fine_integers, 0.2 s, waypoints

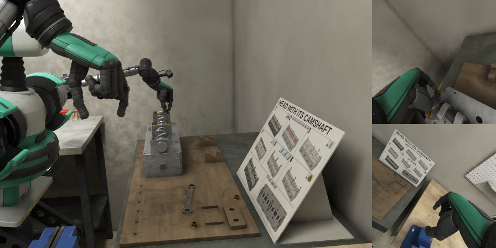R 347 -347 1215, 0 0 -100, 100 1 0, 30, tips 15 16 125, 15 78 126, 6 44 74, -10 40 66, -22 39 59. L 456 563 1015, 3 3 -100, -56 -83 -4, 6, tips 15 -32 124, 16 -61 125, 6 -45 63, -10 -41 56, -22 -42 51. Base. Camera 461 -945 1341, 5 97 -26, 100 -6 -5
34739,-34655,121535,22106,22282,-34,3024,1469,1553,12455,1500,7783,12570,620,4371,7387,-977,4016,6583,-2153,3925,5950,45598,56268,101513,-29677,9094,-387,596,1510,-3214,12418,1594,-6143,12475,631,-4479,6274,-1012,-4142,5625,-2225,-4158,5103,0,0,0

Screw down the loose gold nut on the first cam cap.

34766,-34664,121527,22111,22286,-34,3038,1473,1559,12456,1501,7782,12568,613,4396,7412,-978,4018,6596,-2137,3925,5953,45557,56305,101480,-30894,1239,20,528,1519,-3210,12415,1608,-5946,12446,625,-4482,6267,-1025,-4142,5625,-2182,-4085,5132,-7,-4,-2
